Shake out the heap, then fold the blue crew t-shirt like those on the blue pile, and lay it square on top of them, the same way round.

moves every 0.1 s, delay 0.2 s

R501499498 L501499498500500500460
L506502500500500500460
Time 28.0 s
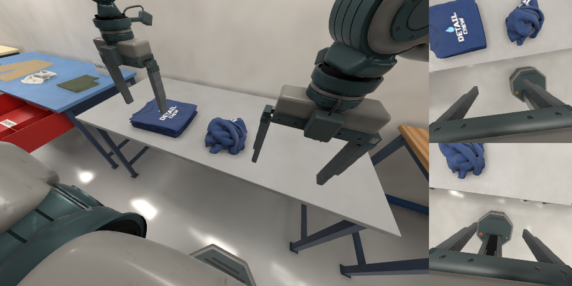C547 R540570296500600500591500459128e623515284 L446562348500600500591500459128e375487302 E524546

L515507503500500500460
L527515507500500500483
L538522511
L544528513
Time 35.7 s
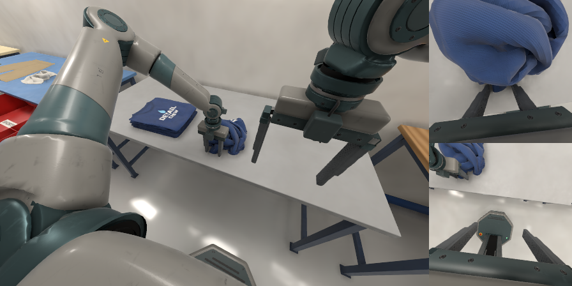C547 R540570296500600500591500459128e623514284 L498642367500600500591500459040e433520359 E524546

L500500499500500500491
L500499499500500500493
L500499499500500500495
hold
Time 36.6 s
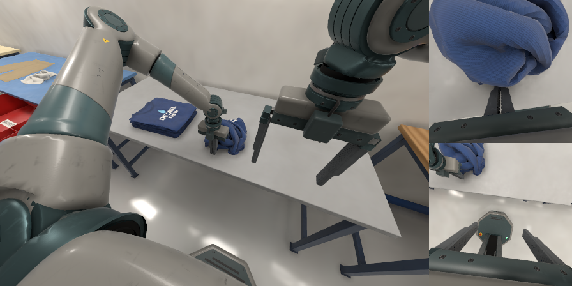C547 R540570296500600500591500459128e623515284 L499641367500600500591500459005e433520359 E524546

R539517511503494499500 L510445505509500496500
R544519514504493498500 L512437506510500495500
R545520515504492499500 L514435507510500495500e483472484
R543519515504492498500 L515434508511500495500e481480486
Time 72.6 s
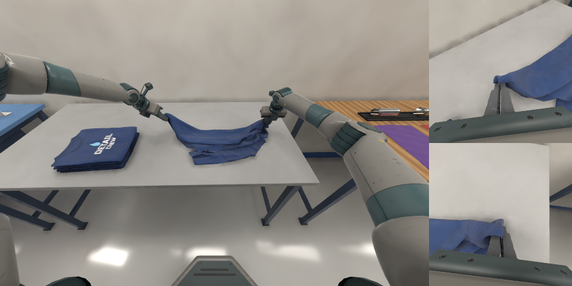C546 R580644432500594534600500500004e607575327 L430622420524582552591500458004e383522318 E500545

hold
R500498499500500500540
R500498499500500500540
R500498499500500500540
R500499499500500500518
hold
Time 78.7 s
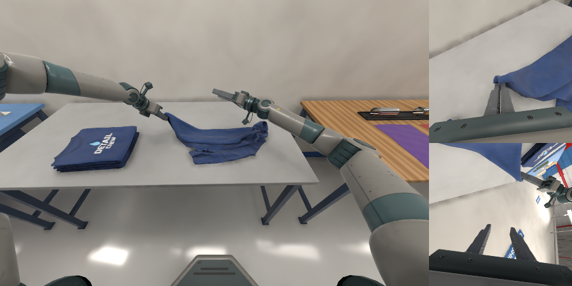C546 R504587431424497564460423449055e609590321 L430622420524582552591500458004e383522318 E500545

R529528524452524555500e487522497
R526535521451525556500e485516500
R518540517451525555500e481511504
R508542510453524551500e477504510
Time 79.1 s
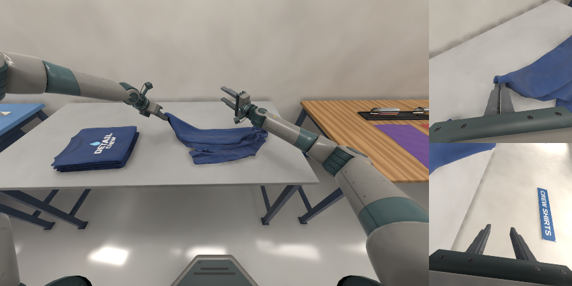C546 R513595440446498584511401504055e607596320 L430622420524582552591500458004e383522318 E500545

R495541502455523544500e475496514
R483538494458520536500e473490517
R474534487460517530500e471484520
R467530479463515524500e470480521
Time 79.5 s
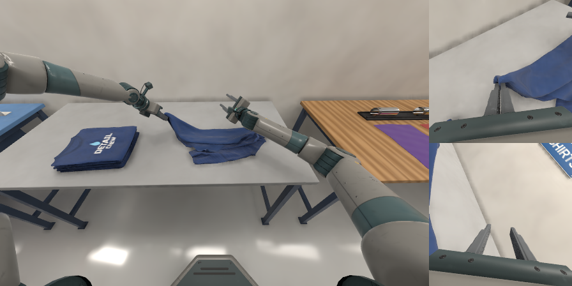C546 R513608442464520591563433539055e600597323 L430622420524582552591500458004e383522318 E500545

R463526472464513519500e470476521
R461524465465511515500e469474521
R461521460466510511500e469472520
R462519454467509508500e470472518
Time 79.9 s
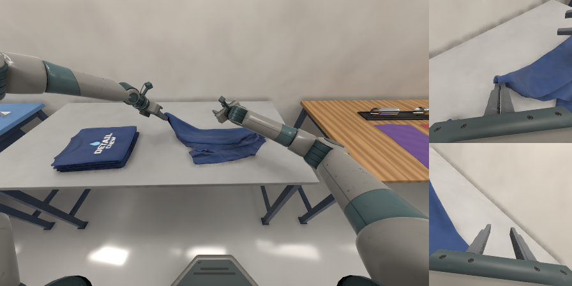C546 R502618435470547583583470547055e591591329 L430622420524582552591500458004e383522318 E500545

R465517449468508505500e470472517
R468515445469507503500e472472515
R472512443470506501500e473474513
R477509441472506499500e473475512
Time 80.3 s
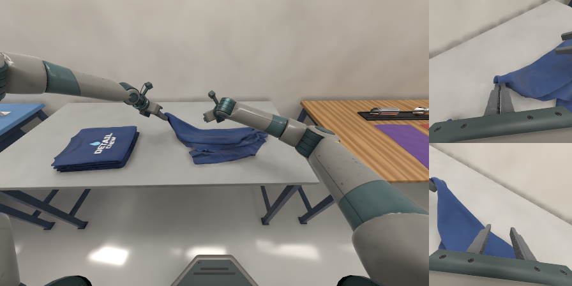C546 R490624420472571565589493545055e583582334 L430622420524582552591500458004e383522318 E500545

R481507441473505497500e474476510
R484504441475505495500e474476509
R488502443477504494500e475478508
R491499445479504493500e478480506
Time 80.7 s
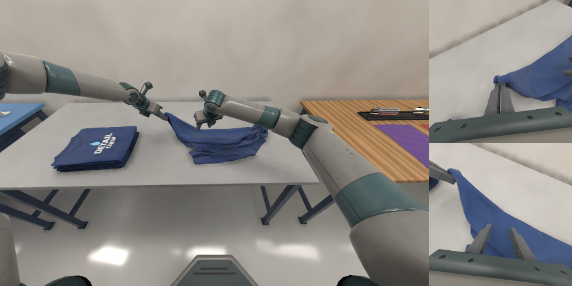C546 R483627402478588542592504540055e576574337 L430622420524582552591500458004e383522318 E500545

R495497448480503493500e480482505
R497495451482503493500e482483504
R499494455484502493500e482483504
R500493459486502493500e483487503
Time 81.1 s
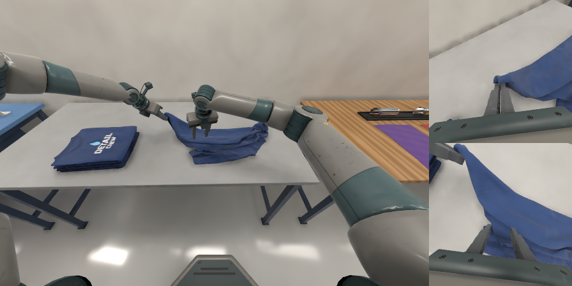C546 R481627385486596522594505535055e570568339 L430622420524582552591500458004e383522318 E500545

R501493463487502493500e485489502
R502493468489502493500e485489502
R503493473491501494500e489492501
R503493477493500495500e491491501
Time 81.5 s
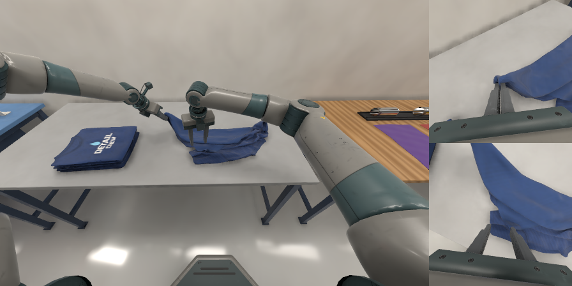C546 R481625372494599508595503532055e566563340 L430622420524582552591500458004e383522318 E500545

R503494481494500496500
R503496486495501497500
R502497491
hold
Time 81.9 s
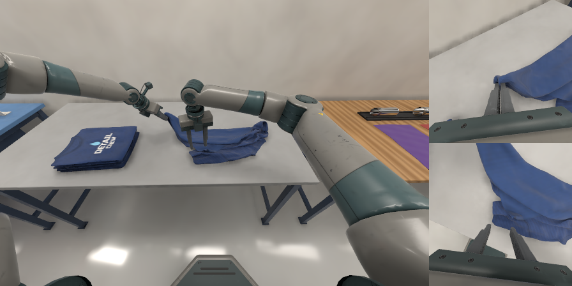C546 R481623366499600501595500531055e563561340 L430622420524582552591500458004e383522318 E500545

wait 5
R502499499
hold
hold
R500509499500501500495
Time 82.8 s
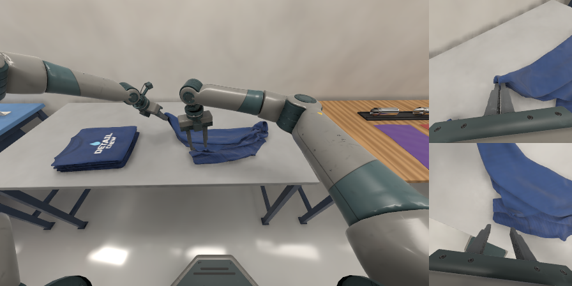C546 R481623365500600500595500531055e563561340 L430622420524582552591500458004e383522318 E500545

R497519500500503500500
R495533501500505500500
R494543501500506500500
R496549501501506500500
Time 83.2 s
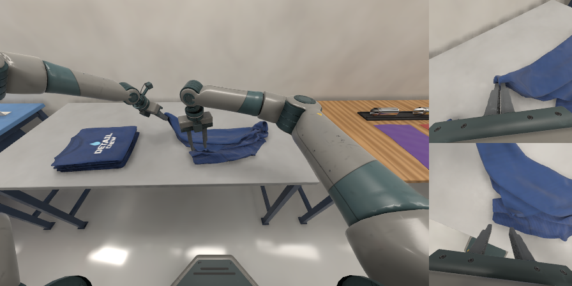C546 R481627366500600500596500529050e562564340 L430622420524582552591500458004e383522318 E500545

R498551501501505500500
R499543501501504500500e494523496
R500533500
R500519499
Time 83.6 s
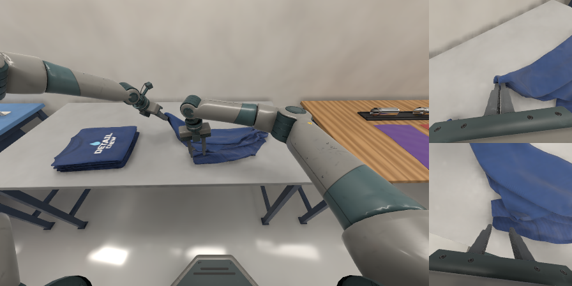C546 R479642366500600500597500523050e560573339 L430622420524582552591500458004e383522318 E500545

R501509499
hold
hold
hold
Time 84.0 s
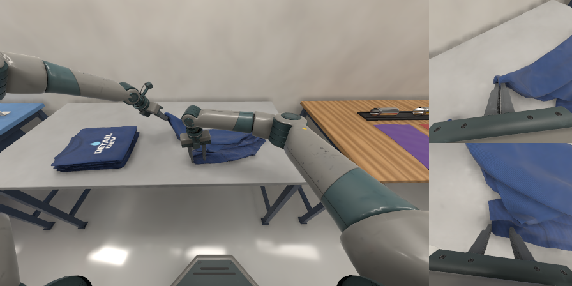C546 R479649366500600500598500521050e559575338 L430622420524582552591500458004e383522318 E500545

hold
R501500499
R501501499
R501502499
R501503499
R500503499
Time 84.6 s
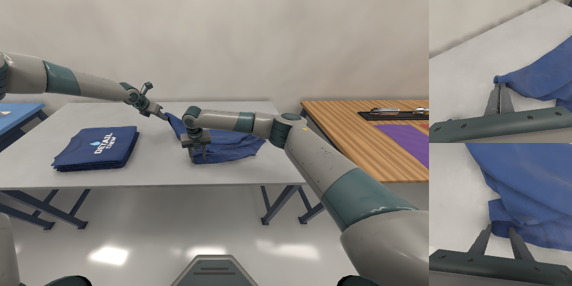C546 R479649366500600500598500522050e560576338 L430622420524582552591500458004e383522318 E500545

R500503499
R501503499
R501503499
R501503499
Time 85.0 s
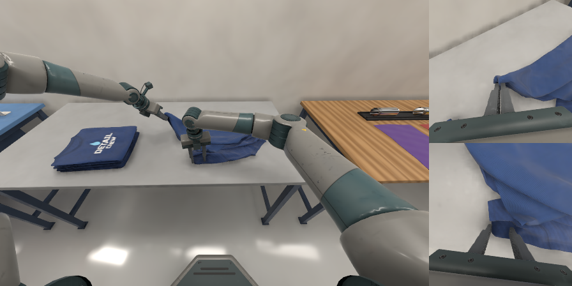C546 R479651366500600500598500522050e559576338 L430622420524582552591500458004e383522318 E500545

R501503499
R501502499
hold
hold
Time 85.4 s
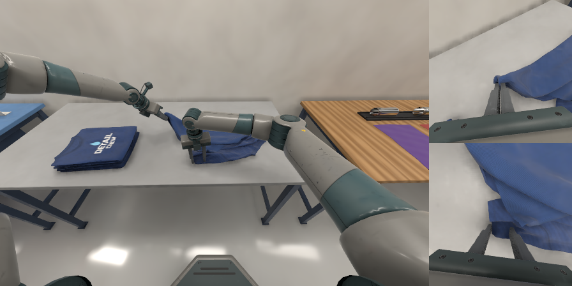C546 R479651367501600500598499521050e559577338 L430622421524582552591500458004e383522319 E500545

hold
R501501499500500501497
hold
R501502499500500501497
hold
R500502498500500500497
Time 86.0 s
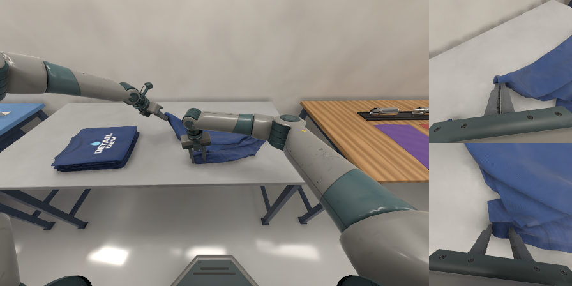C546 R479651367500600501598499521044e559577338 L430622421524582552591500458004e383522319 E500545

hold
R500501498499500500497
hold
R501502499499500501497
